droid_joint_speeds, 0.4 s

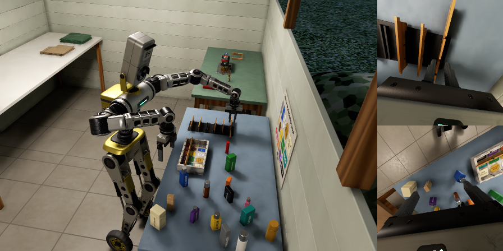R joints 137 54 -123 111 -64 88 -131, 389 -249 275, 0 0 -100, 0 100 0, 110. L joints 96 54 -116 54 -74 75 102, 520 483 89, 0 0 -100, 97 25 0, 21. Torso joints 464. Base. Camera 924 -1293 1189, -32 78 -54, 91 41 5

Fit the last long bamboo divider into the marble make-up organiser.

[0.00, 0.00, 0.00, 0.00, 0.00, 0.00, 0.00, 0.00, -0.02, 0.00, 0.00, -0.01, 0.00, -0.01, 0.00, 0.81, 0.000, 0.000, 0.000, 0.000]
